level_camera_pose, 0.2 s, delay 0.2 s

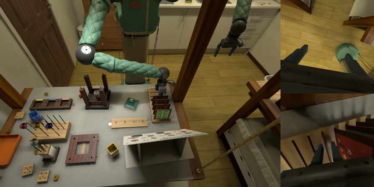R 183 882 673, 2 96 -29, 7 -29 -95, 23. L 649 653 927, 0 100 0, -99 0 -13, 110. Base. Camera 937, 3 78 63, 100 -3 0
R546720418502596471507471405023 L662663482500600500401500487110 B500500500

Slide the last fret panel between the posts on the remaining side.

R546720418502596471507471405000
